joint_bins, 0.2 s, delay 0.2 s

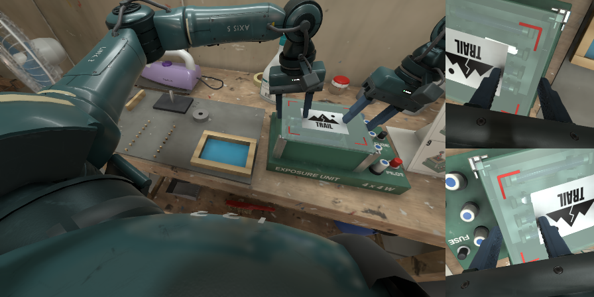R joints 94 12 -86 56 -78 91 -158, 567 -34 130, -8 21 -97, -38 90 23, 52. L joints 96 37 -88 95 -84 82 -99, 502 116 130, 10 -20 -98, -38 90 -22, 53. Torso joints 387. Base. Head 36 50. Camera 92 45 430, 52 38 -77, 59 -81 0

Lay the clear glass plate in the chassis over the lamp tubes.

130 129 129 127 128 130 126 115 131 131 130 130 131 132 127 117 128 128 128 128 128 128
